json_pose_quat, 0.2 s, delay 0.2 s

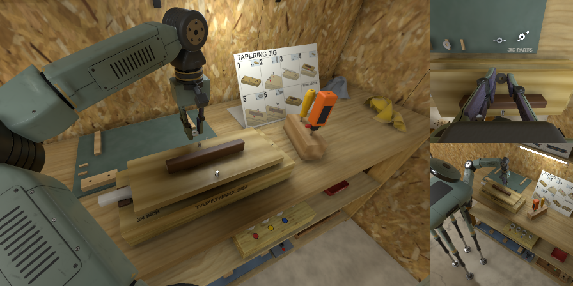R 643 -160 159, 1 0 -100, 1 -100 0, 22. Base. Camera 232 -36 476, 69 -32 -66, -42 -91 0
{"arm": {"position": [0.643, -0.160, 0.159], "rotation": [0.001, 1.000, 0.005, 0.005], "gripper": 0.022}, "base": [0.000, 0.000, 0.000]}

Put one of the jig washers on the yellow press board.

{"arm": {"position": [0.633, -0.166, 0.158], "rotation": [0.003, 1.000, 0.005, 0.002], "gripper": 0.000}}
